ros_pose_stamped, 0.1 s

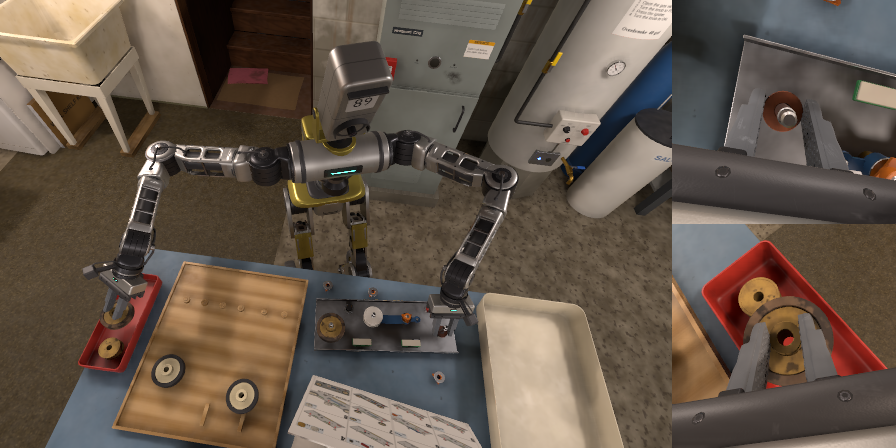R 344 -676 95, 48 -52 -71, -74 -68 0, 26. L 574 193 41, 41 -10 -91, -22 -97 0, 32. Base. Camera 776 -221 1014, -53 17 -83, 23 97 5
right_pose: {position: {x: 0.3440, y: -0.6763, z: 0.0950}, orientation: {x: 0.847, y: -0.371, z: 0.349, w: 0.153}}
right_gripper: {position: 0.0256}
left_pose: {position: {x: 0.5735, y: 0.1933, z: 0.0406}, orientation: {x: 0.970, y: -0.110, z: 0.214, w: 0.025}}
left_gripper: {position: 0.0323}
base: {forward: 0.0000, left: 0.0000, turn_left: 0.000}

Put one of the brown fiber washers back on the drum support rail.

right_pose: {position: {x: 0.3424, y: -0.6810, z: 0.0670}, orientation: {x: 0.846, y: -0.371, z: 0.350, w: 0.154}}
right_gripper: {position: 0.0161}
left_pose: {position: {x: 0.5735, y: 0.1933, z: 0.0326}, orientation: {x: 0.970, y: -0.111, z: 0.214, w: 0.025}}
left_gripper: {position: 0.0199}
